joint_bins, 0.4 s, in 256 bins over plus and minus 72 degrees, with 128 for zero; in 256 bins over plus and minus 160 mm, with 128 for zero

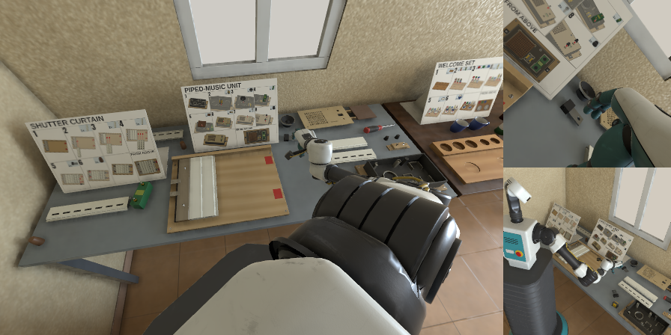R joints -25 51 80 -20 -23 81, 356 -613 866, 21 -27 -94, 83 -45 32, 75, tips 15 2 124, 23 91 126, 6 92 125, -10 40 66, -21 39 59. Torso joints 449. Base. Head -42 54. Camera 44 -55 1542, 44 -39 -81, -67 -74 0

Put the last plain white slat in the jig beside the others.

128 128 128 128 128 128 198 128 128 128 128 128 128 128 128 128 128 128 128 128 128 128 128 110 80 126 128 128
